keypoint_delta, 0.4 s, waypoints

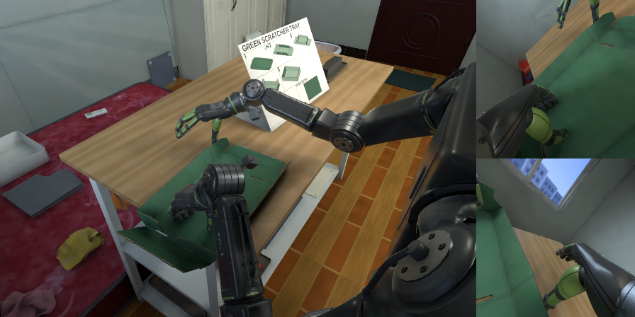R -124 553 780, -44 89 -13, -86 -46 -20, 96, tips 15 -12 123, 21 106 124, 4 106 126, -13 107 122, -28 105 102. L -93 585 492, 2 100 -1, 76 -2 -65, 55, tips 15 -12 124, 21 -82 126, 4 -82 125, -13 -82 122, -28 -85 109. Base. Camera 1384, 0 63 78, 100 0 0

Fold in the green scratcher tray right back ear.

R537474466500501501504501488t500500500i500500500m500500500r500500500l500500500 L499507501507498493501502499t500500500i500496499m500495501r500500500l500500500 B500500500
